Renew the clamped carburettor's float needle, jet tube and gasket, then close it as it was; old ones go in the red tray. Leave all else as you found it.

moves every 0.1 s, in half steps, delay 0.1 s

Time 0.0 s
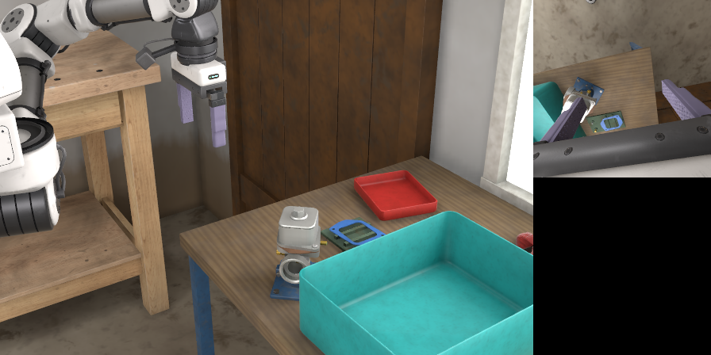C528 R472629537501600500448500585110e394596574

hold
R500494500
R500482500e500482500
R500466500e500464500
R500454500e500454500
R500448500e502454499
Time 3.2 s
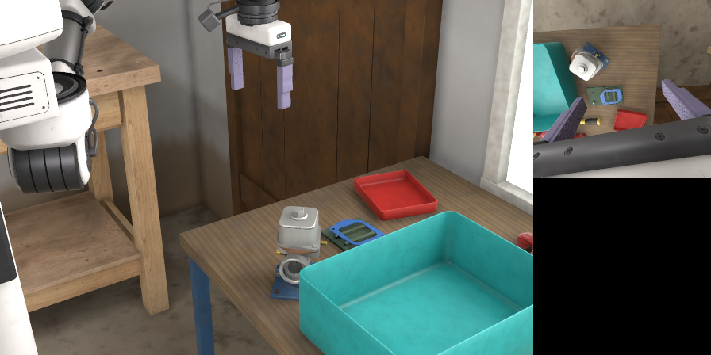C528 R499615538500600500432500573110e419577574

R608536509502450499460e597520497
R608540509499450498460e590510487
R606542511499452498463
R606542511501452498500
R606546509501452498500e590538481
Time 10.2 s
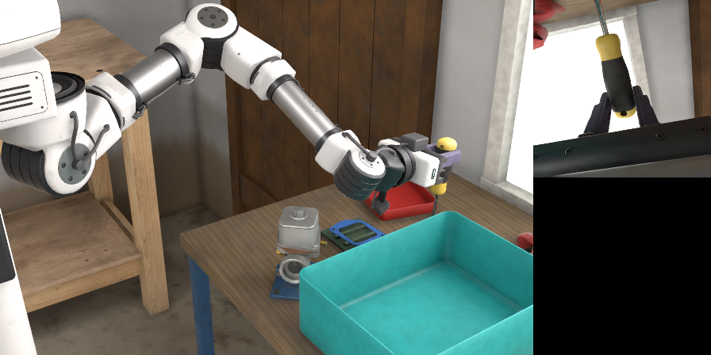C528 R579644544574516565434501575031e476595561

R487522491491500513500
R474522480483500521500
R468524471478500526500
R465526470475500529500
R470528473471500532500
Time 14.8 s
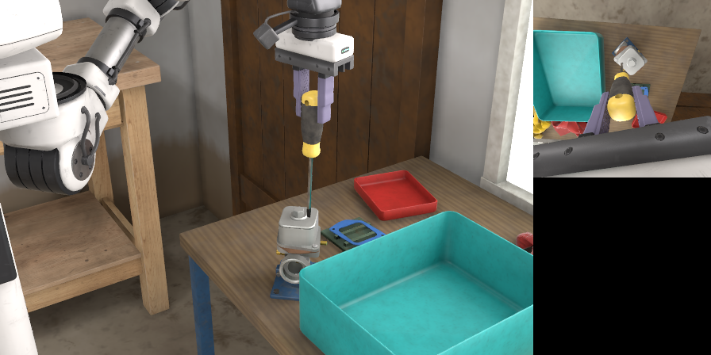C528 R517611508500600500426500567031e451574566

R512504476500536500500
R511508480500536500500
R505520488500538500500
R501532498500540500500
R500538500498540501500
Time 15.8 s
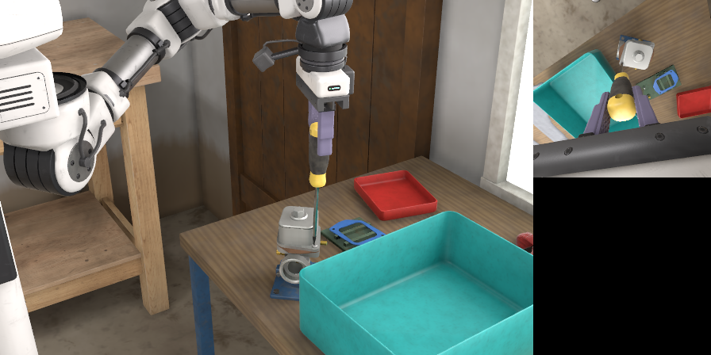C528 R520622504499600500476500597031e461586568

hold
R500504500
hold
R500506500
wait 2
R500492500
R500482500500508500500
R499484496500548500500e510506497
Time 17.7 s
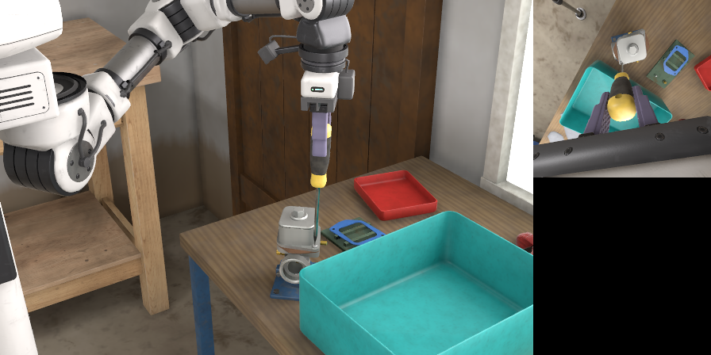C528 R520622503500600500519500598031e462587567

hold
hold
R501502504500454500500
R502502506500406500500
R500502508502388499500
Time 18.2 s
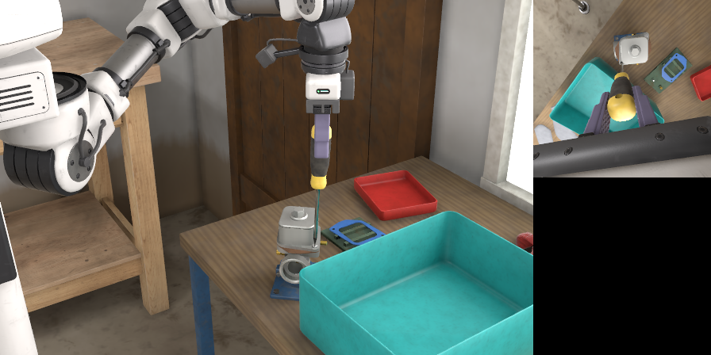C528 R520622503499600500496500600031e461586567

R500502506502388499500e481474497
R498502507502388499500e490492501
R498502507502388499500e492496502
R495502505502388499500e495506505
R495502503502388499500e495502503
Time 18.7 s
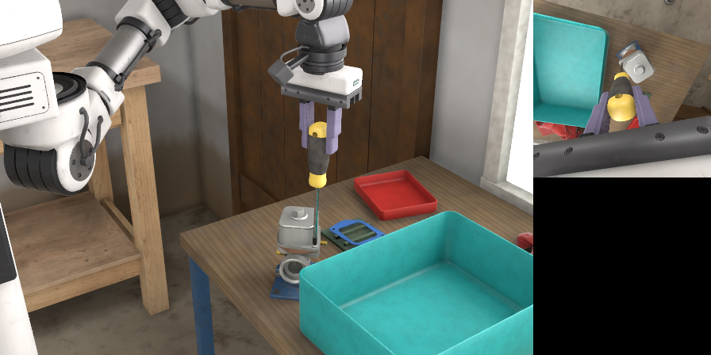C528 R520622505499600500411499545031e456579567

R494502502502388499500e493498504
R494502502502388499500e497506505
R494502500502388499500e494498502
R494502500502386499500e494498502
R493502498502386499500e501504502
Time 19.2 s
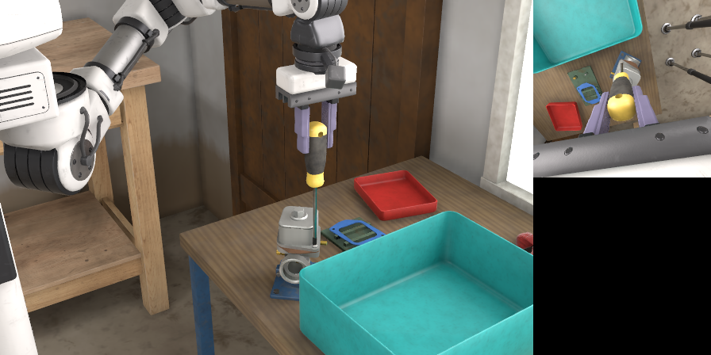C528 R518622505499600499417499445031e455580567

R495502495502388499500e501504502
R497502495502388501500e501498498
R498502494502388501500e506504498
R498502494502388501500e501496498
R500502494502388499500e503496497
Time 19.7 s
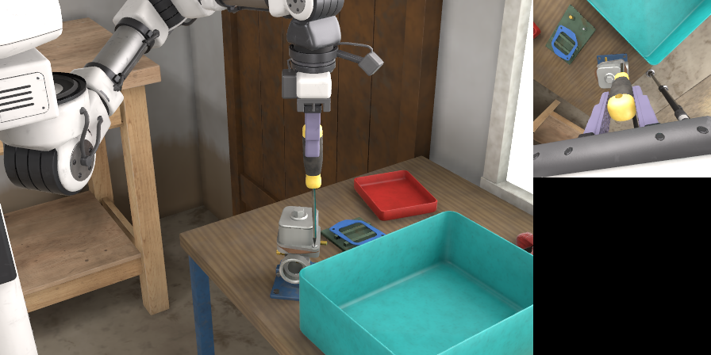C528 R517622504499600499507499400031e455580568

R500502494502388499500e508502498
R502502493502388501500e507500496
R505502495502388501500e507498496
R505502497502388501500e512506497
R508502498501388502500e503492495
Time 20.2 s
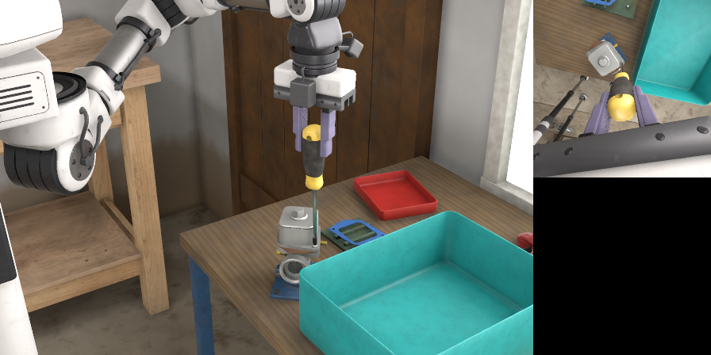C528 R517622502500600500590500457031e456579567

R506500498502394501500e503494495
R504490499502434499500e508504498
R502480499500476500500
R500482500
hold
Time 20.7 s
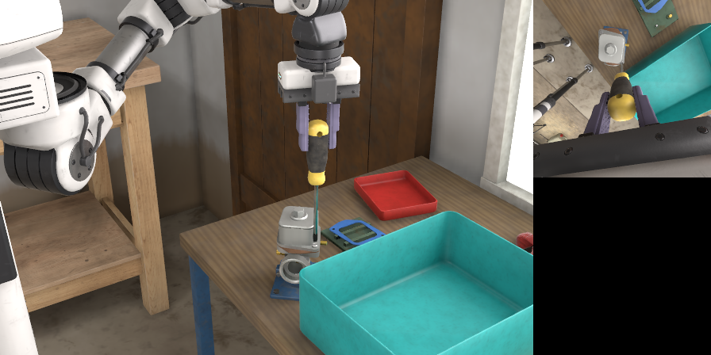C528 R519620502500600499598500518031e458579566

hold
hold
R496500501500550500500
R494500502500600500500
R494500502498618501500
R495500503498618501500e510530508
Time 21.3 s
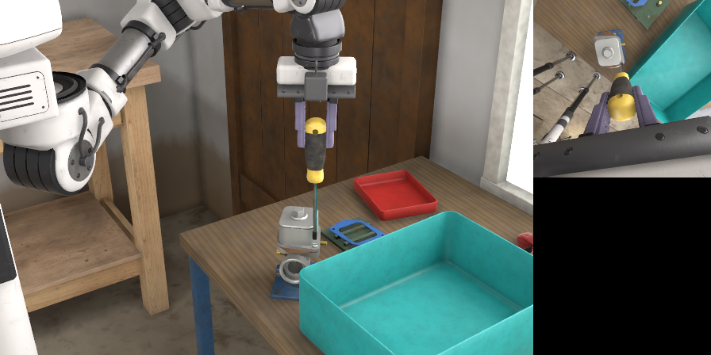C528 R518619502500600500598500481031e460583567

R495500505498618499500e495504503
R495500505499618498500e497508505
R498500507500618500500e499506504
R500500508498618501500e494498502
R502500508498618501500e495500503
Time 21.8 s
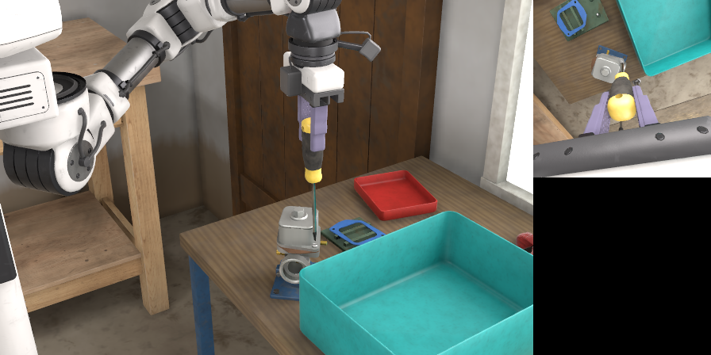C528 R517620503500600500527500404031e461588568

R502500506498618499500e498500501
R503500505498620499500e500502500
R505500505500620500500e498498501
R507500504500618500500e501494498
R507500502498612501500e500498500
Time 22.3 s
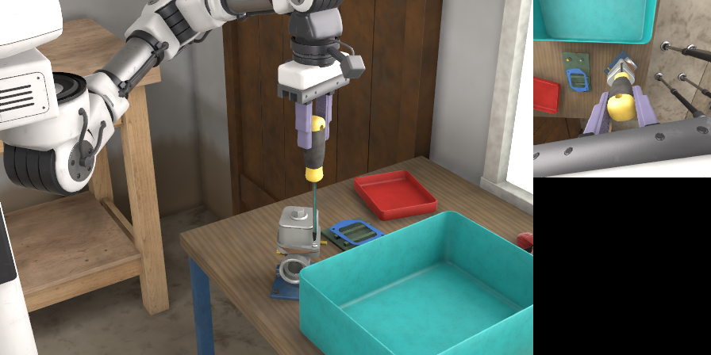C528 R517620505499600500425499434031e460588569

R504500501498580501500e498494499
R504500499500544500500
R502500499500520500500
R500500500
hold
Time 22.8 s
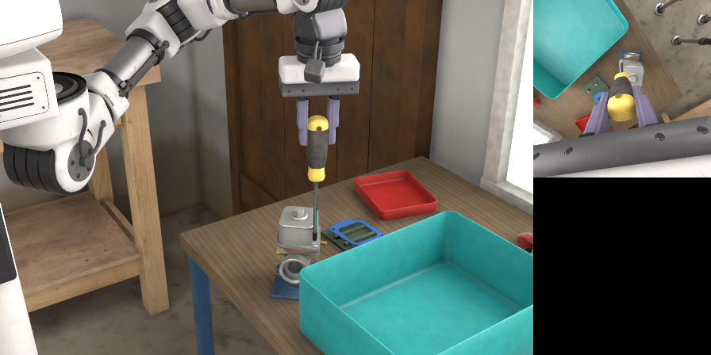C528 R519620505499600500400499491031e461587568

hold
R500506500
R500512500
R501512502
R500508500500494500500
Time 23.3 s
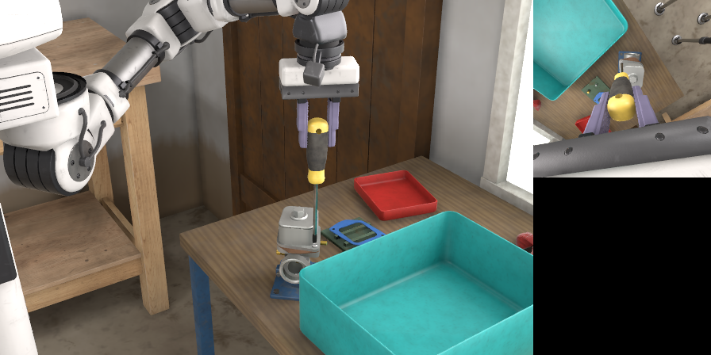C528 R519621505499600500400499491031e460588569

R498504499500456500500
R494502500502414499500
R494500500502396499500
R495500497502394499500e478464493
R497500497502394501500e491484496
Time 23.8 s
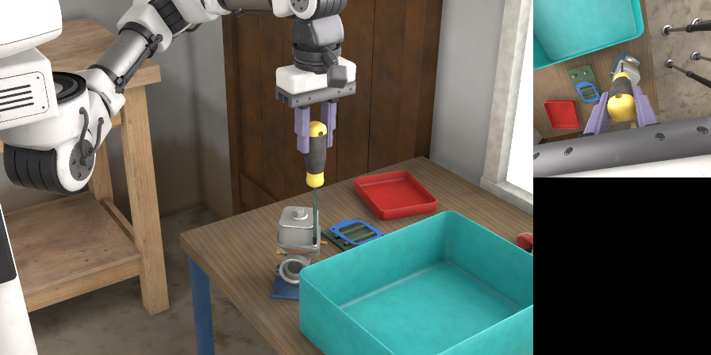C528 R518622505499600499418499442031e456582568

R497500495502394499500e500498500
R497500495502392499500e502504501
R498500494502392499500e499494498
R500500494502394499500e501498498
R500500494502394499500e508506500
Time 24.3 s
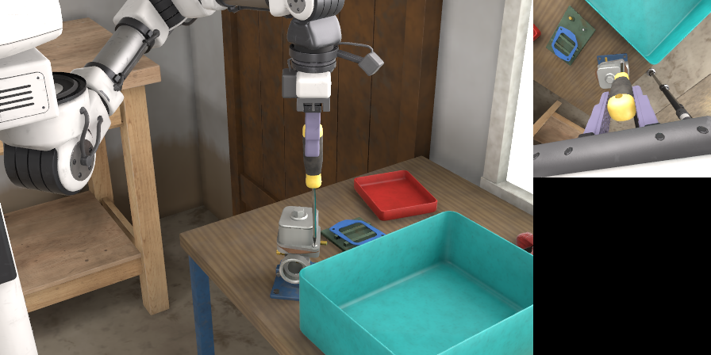C528 R517622504499600499505499400031e455580567

R503500495502392499500e503498497
R505500495502392499500e505498497
R505500497502392499500e503496495
R505500497502394499500e503496497
R506500498502394499500e506502498
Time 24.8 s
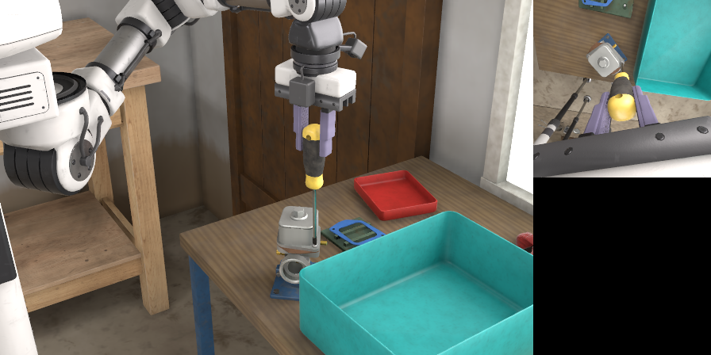C528 R517622502499600499587500451031e457580567

R506498498502400499500e503496497
R504488501502436499500
R502478499502486499500
R496484501500546500500
R494494500498594501500
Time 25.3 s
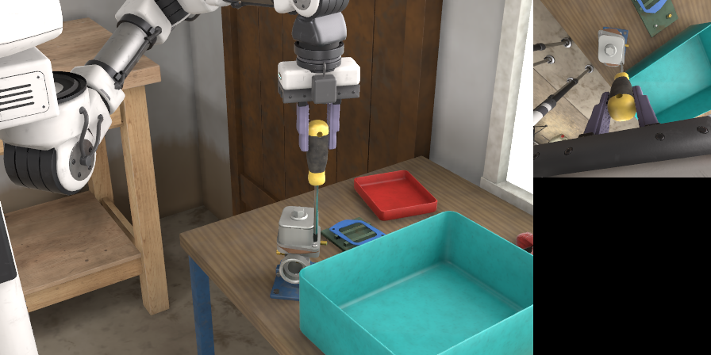C528 R519620502500600500599500515031e457578566

R495500503498616501500
R495500503500618500500e519544509
R495502503500618500500e505520505
R495502505498618501500e493502504
R498500507498618501500e497506505
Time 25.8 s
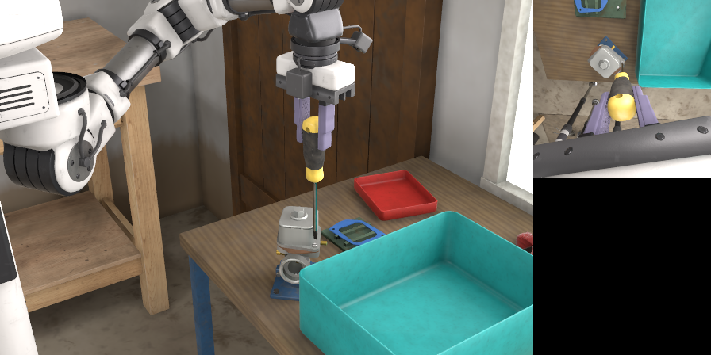C528 R517619503499600500565500424031e461587568

R500500508498618499500e499504502
R502500506498618499500e495500503
R502500506498618501500e498500501
R503500505498618501500e498498501
R505500505498618501500e498494499
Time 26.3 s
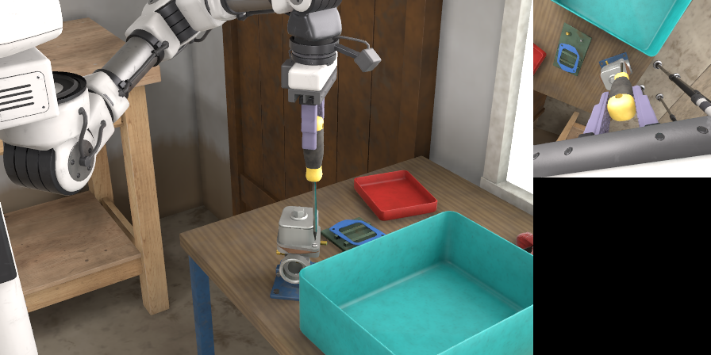C528 R517619505499600499461499408031e460588569

R507500504498618499500e500500500
R507500502498612499500e499496498
R504500501500582500500
R502500501500546500500
R502500499500520500500
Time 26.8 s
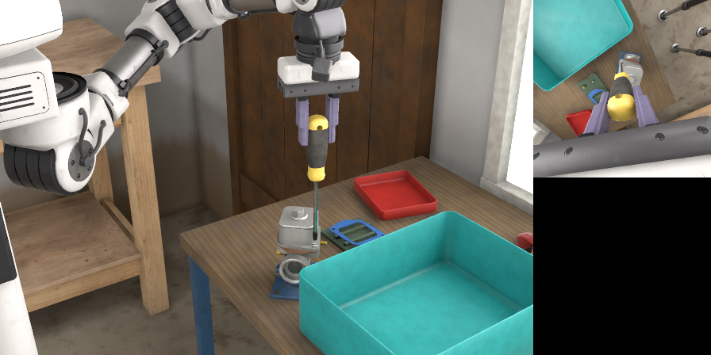C528 R518620505499600500402499483031e460588569

hold
hold
hold
R500506500
R500512500
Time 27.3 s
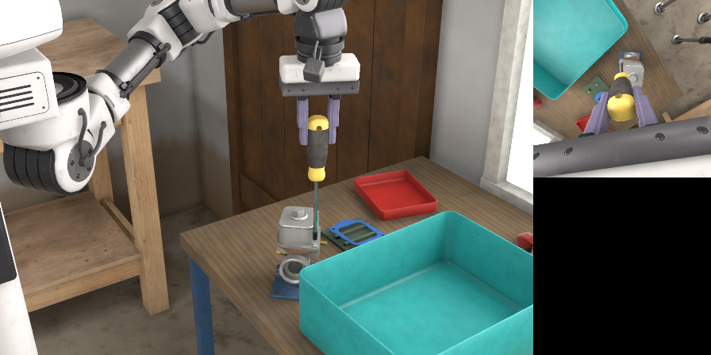C528 R519620505499600500400499491031e461589568

R500512500
R498508501500492500500
R496504501500456500500
R494500500502416499500
R493500498502396499500
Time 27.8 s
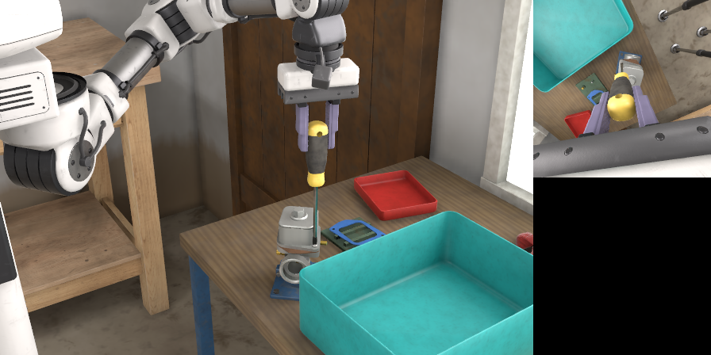C528 R518622506499600499405499469031e460588569

R495500497502394499500
R497500497502394501500e486472493
R497500495502394499500e498496499
R497500495502392499500e502504501
R498500494502392499500e504504501
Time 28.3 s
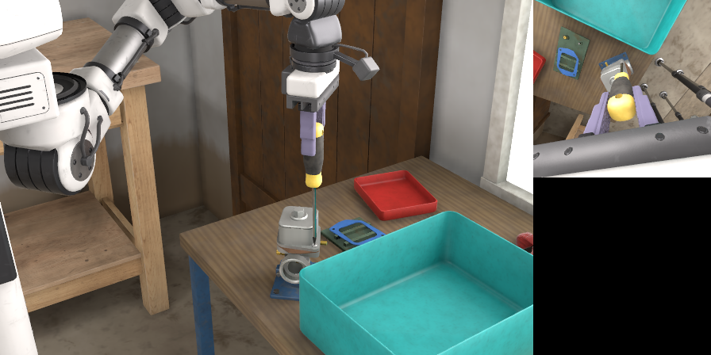C528 R517622504499600500475499403031e455580567

R500500494502394499500e506502498
R500500494502394499500e501492496
R503500495502392499500e503496497
R503500495502392499500e508506498
R505500497502392499500e505500497
